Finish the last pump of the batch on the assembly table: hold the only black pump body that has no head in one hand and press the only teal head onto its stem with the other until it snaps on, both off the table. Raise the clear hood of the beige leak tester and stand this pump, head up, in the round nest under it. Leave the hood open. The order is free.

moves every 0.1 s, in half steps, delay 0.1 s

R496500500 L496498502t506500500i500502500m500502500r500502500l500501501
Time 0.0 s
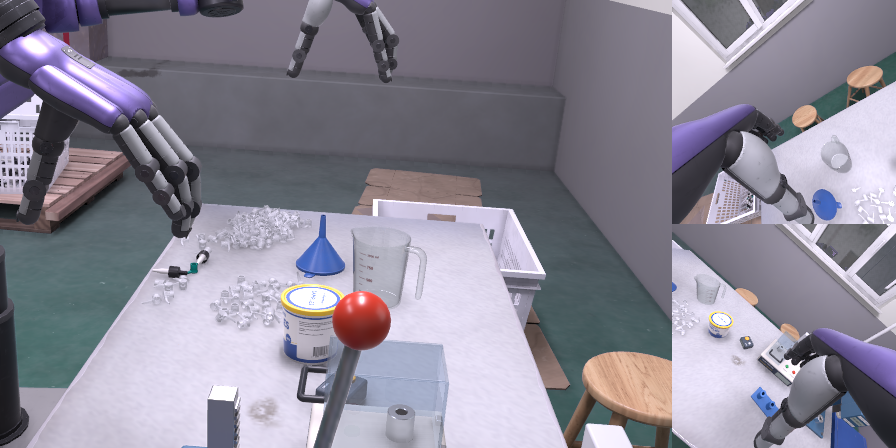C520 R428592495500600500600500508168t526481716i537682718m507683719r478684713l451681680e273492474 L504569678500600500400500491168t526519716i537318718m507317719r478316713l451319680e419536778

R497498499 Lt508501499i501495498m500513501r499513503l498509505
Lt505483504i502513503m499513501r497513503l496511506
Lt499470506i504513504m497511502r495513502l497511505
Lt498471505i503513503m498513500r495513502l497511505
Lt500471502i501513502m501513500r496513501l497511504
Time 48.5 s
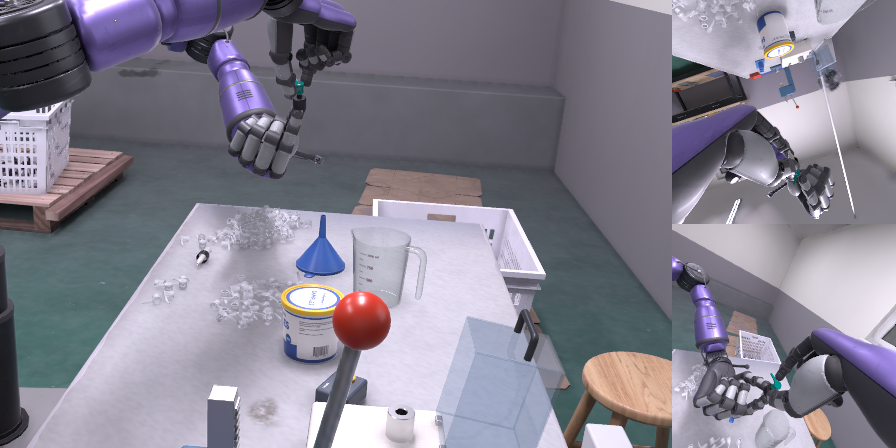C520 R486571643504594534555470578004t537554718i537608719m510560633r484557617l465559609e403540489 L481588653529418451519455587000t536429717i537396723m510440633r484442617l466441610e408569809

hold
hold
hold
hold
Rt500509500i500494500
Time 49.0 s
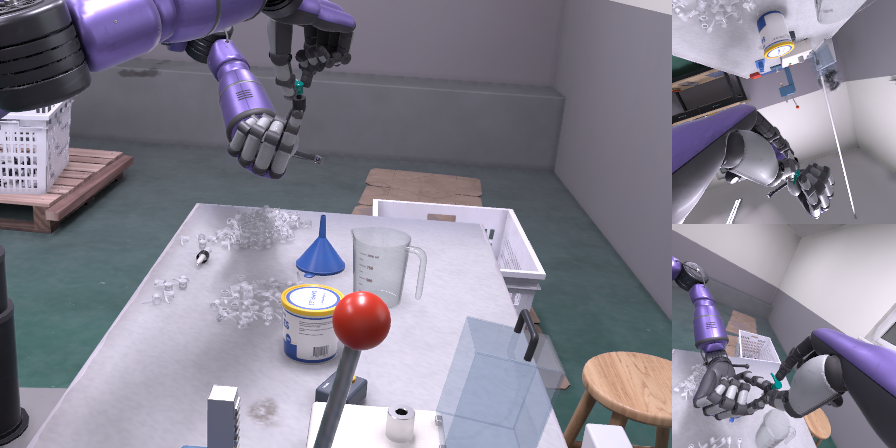C520 R486571643504594534555470578004t537554718i537608719m510560633r484557617l465559609e403540489 L481588653529418451519455587000t536429717i537396723m510440633r484442617l466441610e408569809

hold
Ri500494500
Rt499504500i500494500
Rt499505499
Rt499507498i500494499
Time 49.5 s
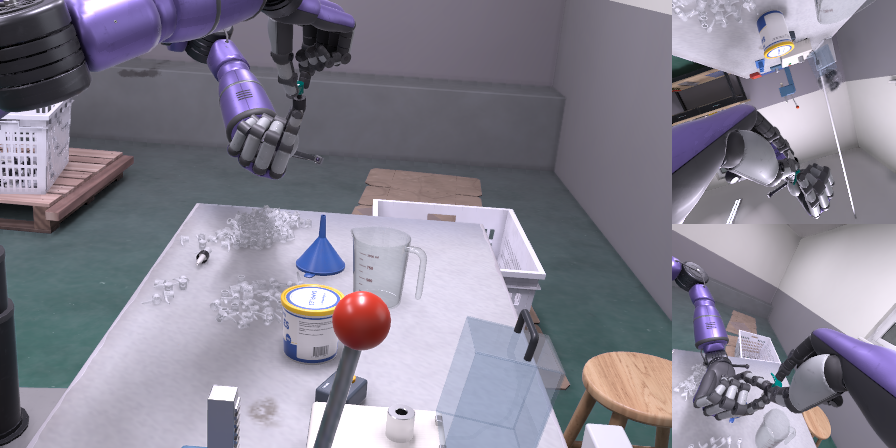C520 R485571643504594534555470578000t536561719i537602720m510560633r484557617l465559609e403540489 L481588653529418451519455587000t536429717i537396723m510440633r484442617l466441610e408570809

Rt502509497i500494499
Ri499494499
Rt502509497i499493499
Rt503510497i498490497
hold
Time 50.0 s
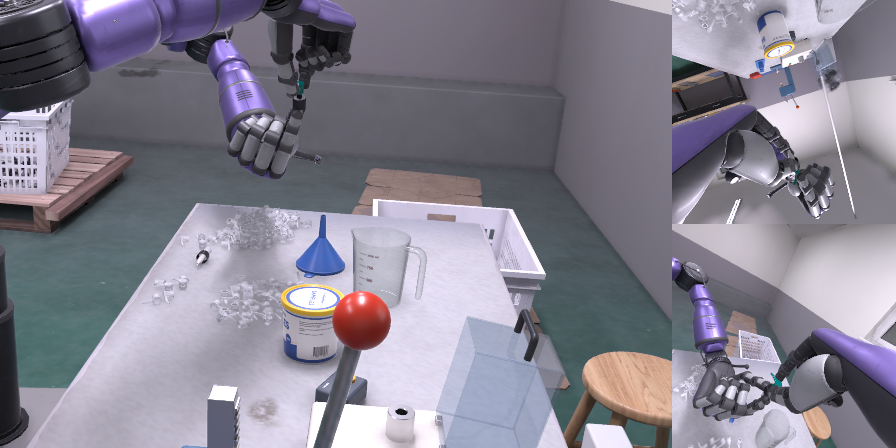C520 R486571643504594534555470578000t537562718i537601721m510560633r484557617l465559609e403540489 L480588653529418451519455587000t536429717i537395723m510440633r484442617l466441610e408570809

hold
R496494497t498502500i501496498
R496492497i502495498
Rt498504499i501492497
R497494499t501507498i500489496
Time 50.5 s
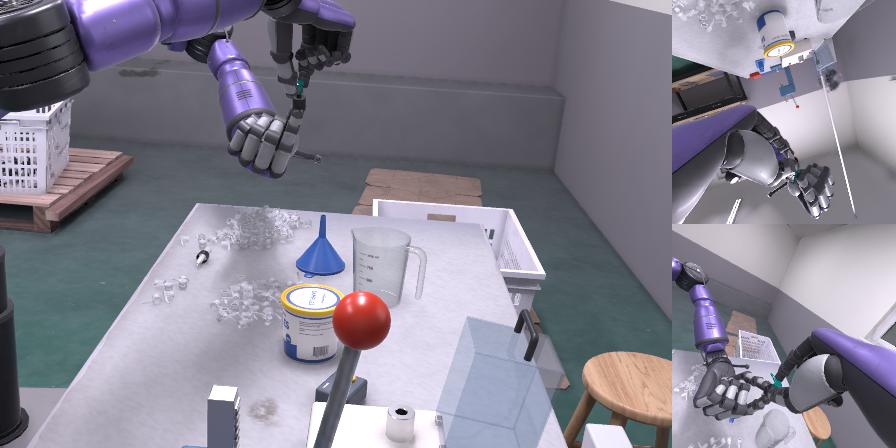C520 R485570643504594534555470578000t536560719i538600720m510560633r484557617l465559609e403540489 L481588653529418451519455587000t535429717i537396723m510440633r484442617l466441610e408569809

Rt502510497i499489496
Rt503512497i498490497
Lt506511500i500497500
Lt510510499i500494500
Lt510509499
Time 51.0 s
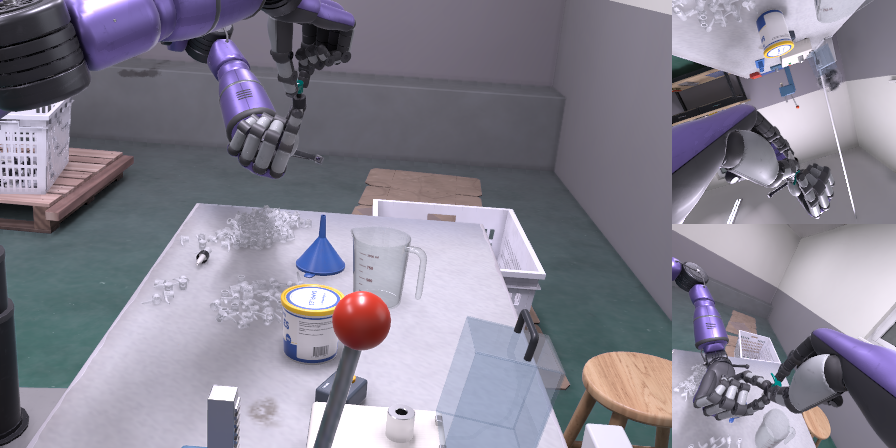C520 R485570643504594534555470578000t537561719i537600720m510560633r484557617l465559609e403540489 L481588653529418451519455587000t539433717i537395723m510440633r484442617l466441610e408569809

Lt501514501i500496500
Lt494509502i500494500
Lt493505502
Lt495499501i500494500
Li500494500
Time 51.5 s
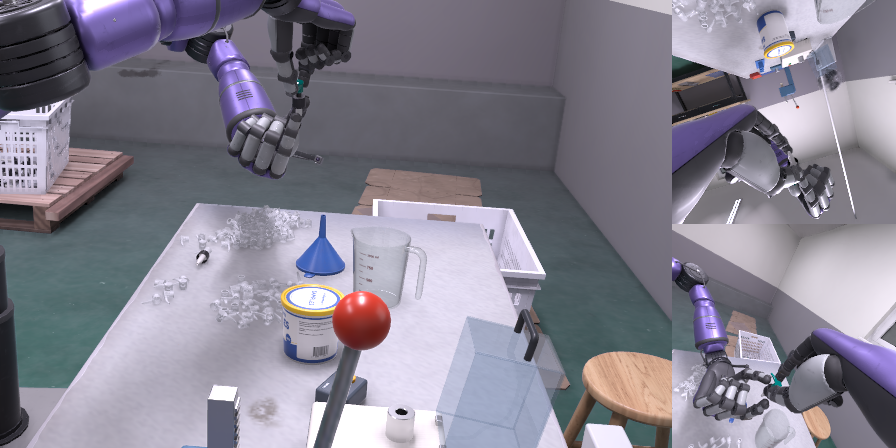C520 R485570643504594534555470578000t537561719i537600720m510560633r484557617l465559609e403539489 L481588653529418451519455587008t539447718i537385723m510440633r484442617l466441610e408569809

Li500495500
Lt499500500i500497499
Li500500499
Li499502499
Li499503499
R497494499 Li500503499
R496480493 Li500503499
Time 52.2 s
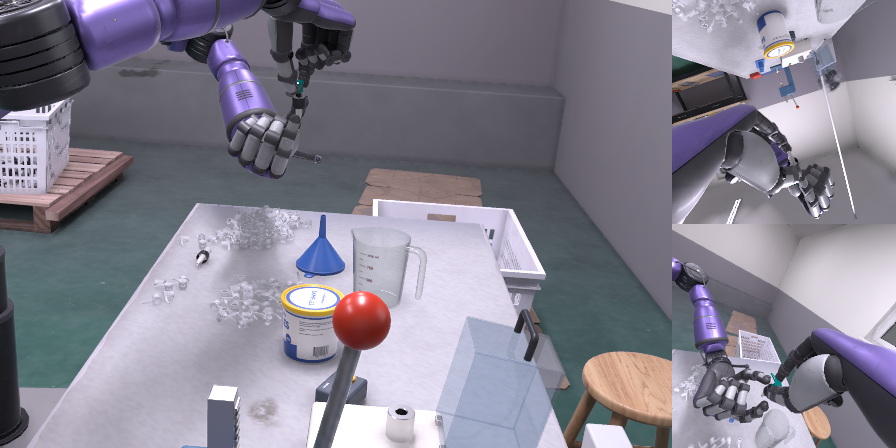C520 R485570643504594534555470578000t537561719i537600720m510560633r484557617l465559609e403539489 L481588653529418451519455587009t537446718i537382721m510440633r484442617l466441610e408569809

R495462487 Li500503499
R495444473 Li500502499
R495440457498504501500e495480498
R501458429497512504500
R504482405496518505500
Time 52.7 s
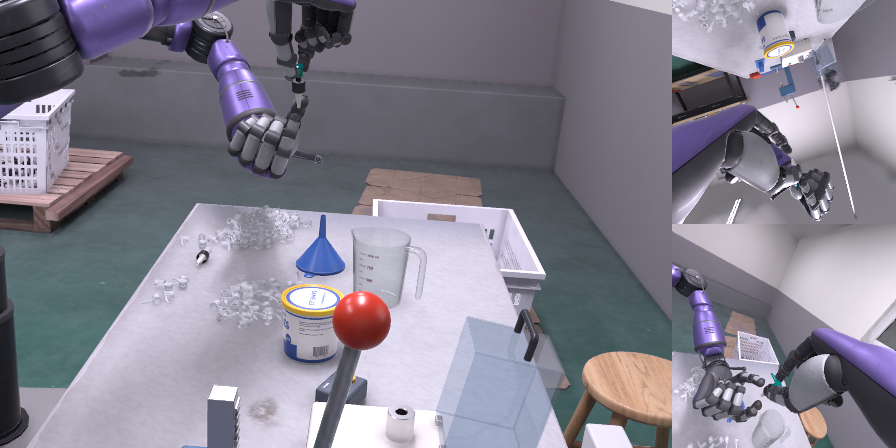C520 R485560637504594534556470577000t537561719i537600720m510560633r484557617l466559609e400536487 L481588653529418451519455587007t537446718i537386720m510440633r484442617l466441610e408570809

R507500394496522505500
R510510395496522505500e463506468
R513520400494522506500
R518530405492524506500
R521542407490526507500
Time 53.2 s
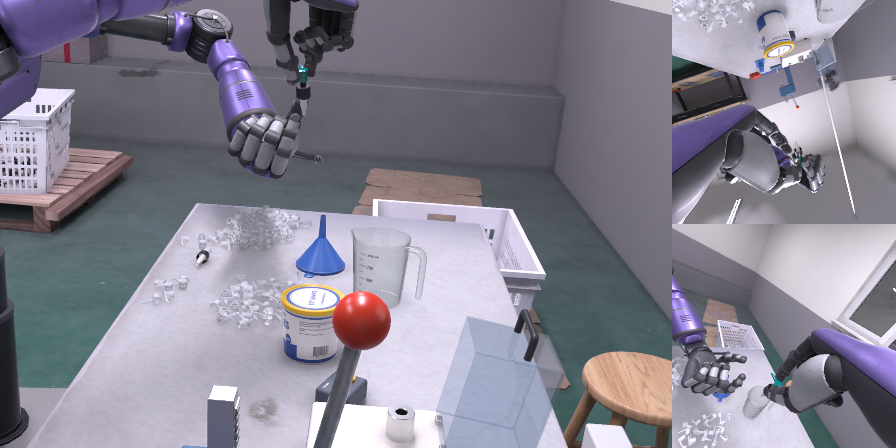C520 R488560609508595530572474565000t537561719i537600720m510560633r484557617l466559609e385536474 L481588653529418451519455587007t537446718i537385720m510440633r484442617l466441610e408569809

R525548410490526507500
R524550413490526507500e492510493
R524550413492528506500e493506495
R526550412491528505500e495510496
R526550412491526505500e503510501
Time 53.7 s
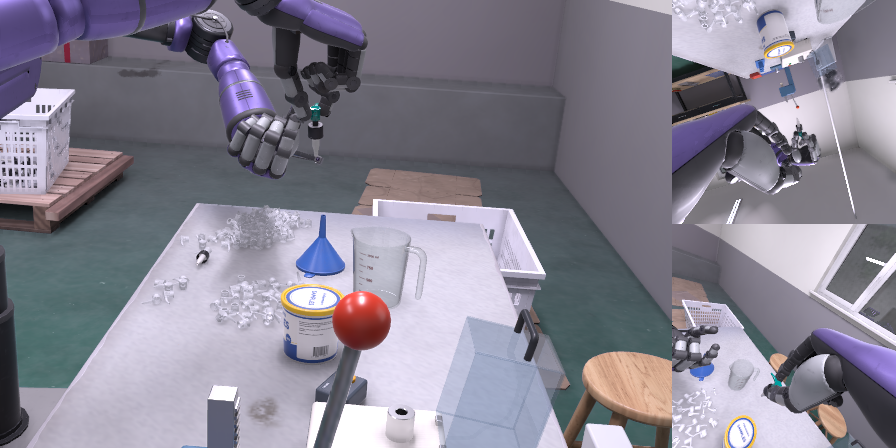C520 R495573584508597523587482545000t537561719i537600720m510560633r484557617l466559609e375540467 L481588653529418451519455587007t537446718i537385720m510440633r484442617l466441610e408569809

R526552412489526506500e505510502
R526552412489528506500e509506504
R527548414491528505500
R524550413491528505500
R526552412491526505500
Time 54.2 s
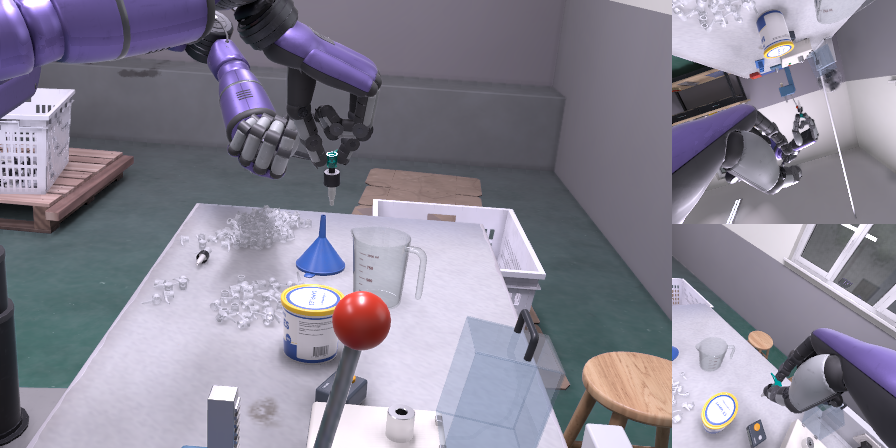C520 R503587560507599516597490522000t537561719i537600720m510560633r484557617l466559609e369543464 L481588653529418451519455587007t537446718i537385720m510440633r484442617l466441610e408569809

R527552414491526505500
R526550412491528505500
R526552412491528505500e528504515
R528552411491528505500e531502515
R526550412490528503500e533506516
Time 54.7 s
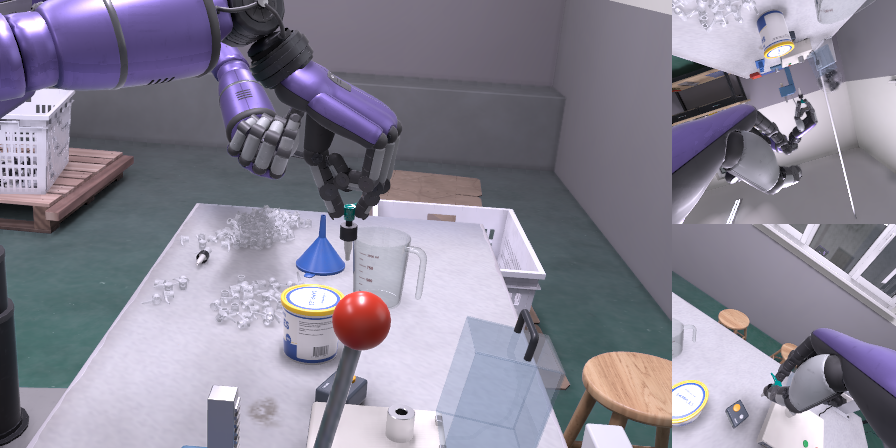C520 R510601535504600509600496497000t537561719i537600720m510560633r484557617l466559609e368545463 L480588653529418451519455587007t537446718i537385720m510440633r484442617l466441610e408569809

R527550414490526503500e537506519
R528550415490524503500
R529554422490522503500
R531554430492518502500
R534556439493512499500
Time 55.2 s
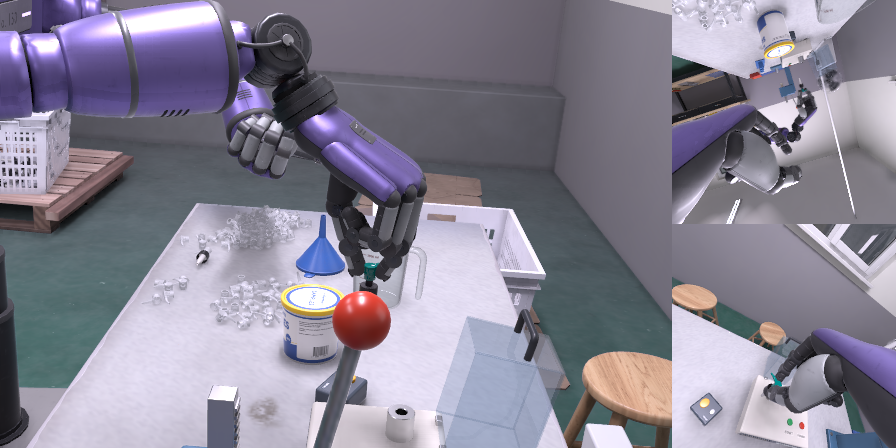C520 R518615511500600504597501474000t538561719i537600720m510560633r484557617l466559609e371547464 L481588653529418451519455587007t537446718i537385720m510440633r484442617l466441610e408569809

R535554446
R537556454495504496500
R537554458e543514525
R528544467
R519528476
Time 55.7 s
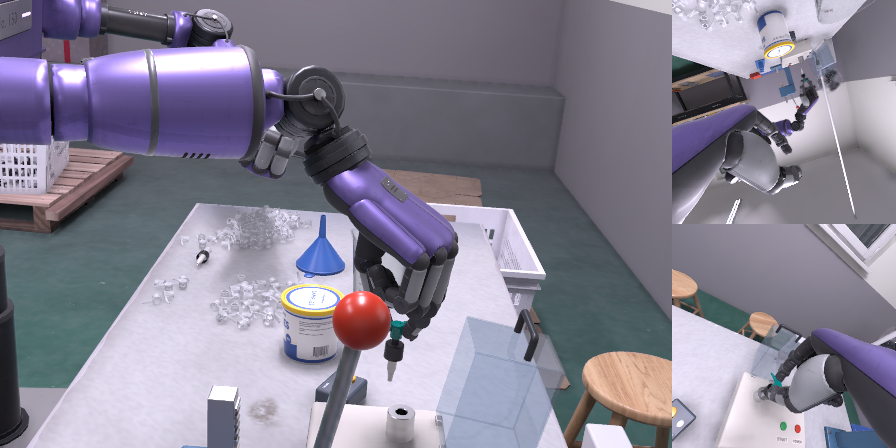C520 R529631497498600502595503469000t538561719i537600720m510560633r484557617l466559609e377550468 L481588653529418451519455587007t537446718i537385720m510440633r484442617l466441610e408570810

R508510489
R501502497
hold
hold
hold
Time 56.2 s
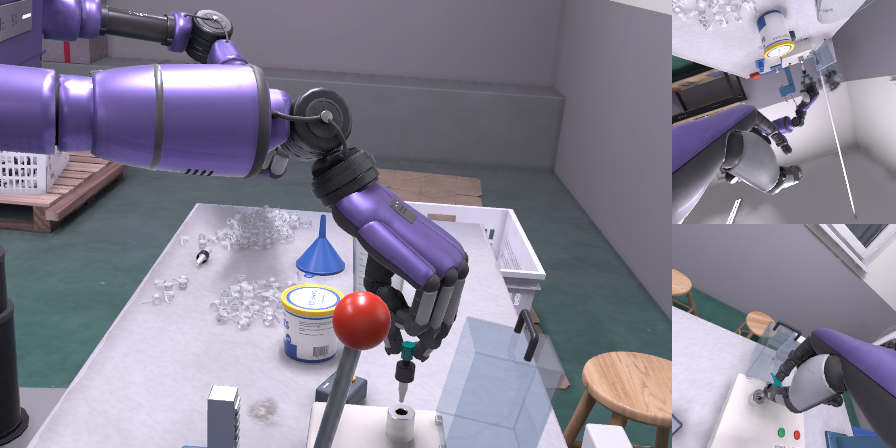C520 R532635493500600501595501468000t538561719i537600720m510560633r484557617l466559609e378552468 L481588653529418451519455587007t537446718i537385720m510440633r484442617l466441610e408570810

hold
R497498504
hold
hold
hold
